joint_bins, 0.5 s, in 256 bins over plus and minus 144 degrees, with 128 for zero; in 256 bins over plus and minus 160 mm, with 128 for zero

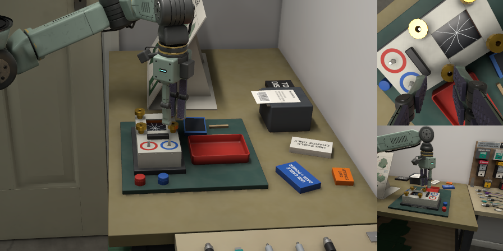R joints 0 106 73 97 72 104 137, 535 -380 121, 0 0 -100, 85 53 0, 33. Torso joints 541. Camera -84 -1502 767, 45 76 -47, 87 -50 2

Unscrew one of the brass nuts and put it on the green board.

126 129 129 129 127 126 138 70 129
